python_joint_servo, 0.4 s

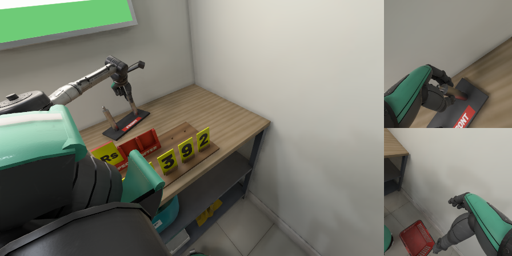R joints 86 113 -18 137 125 -91 28, 249 -292 387, 0 0 -100, 99 17 0, 96, tips 15 -12 123, 21 106 124, 4 106 125, -13 107 122, -28 104 102. L joints 119 102 -109 70 54 -69 59, 309 810 115, -1 0 -100, -9 -100 0, 16, tips 15 -32 124, 24 -63 125, 6 -63 124, -10 -41 58, -21 -40 52. Torso joints 236. Base. Head 48 36. Camera 117 65 476, 46 60 -65, 74 -67 -10
right.servo_j([1.506, 1.978, -0.316, 2.383, 2.190, -1.594, 0.487])
right.gripper.move(0.096)
right.move_thumb(0.015, -0.012, 0.123)
right.move_index(0.021, 0.106, 0.124)
right.move_middle(0.004, 0.106, 0.125)
right.move_ring(-0.013, 0.107, 0.122)
right.move_little(-0.028, 0.104, 0.102)
left.servo_j([2.084, 1.781, -1.911, 1.222, 0.945, -1.213, 1.030])
left.gripper.move(0.016)
left.move_thumb(0.015, -0.032, 0.124)
left.move_index(0.024, -0.063, 0.125)
left.move_middle(0.006, -0.063, 0.124)
left.move_ring(-0.010, -0.041, 0.058)
left.move_little(-0.021, -0.040, 0.052)
torso.move(0.236)
base.move(0.000, 0.000, 0.000)
head.move(0.836, 0.627)

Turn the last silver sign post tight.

right.servo_j([1.510, 1.981, -0.329, 2.387, 2.187, -1.588, 0.485])
left.servo_j([2.231, 1.866, -1.923, 1.075, 1.436, -0.990, -0.120])
left.gripper.move(0.002)
left.move_thumb(0.018, -0.058, 0.113)
left.move_index(0.022, -0.051, 0.121)
left.move_middle(0.006, -0.052, 0.120)
left.move_ring(-0.010, -0.042, 0.056)
left.move_little(-0.021, -0.041, 0.052)
torso.move(0.238)
head.move(0.834, 0.625)
